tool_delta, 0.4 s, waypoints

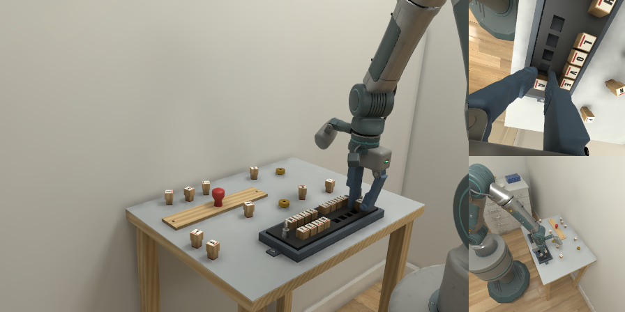R 297 455 957, -2 100 2, -66 -2 75, 19. Camera 494, 1 34 94, 100 -2 0

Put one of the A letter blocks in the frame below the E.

R500500502500500501515
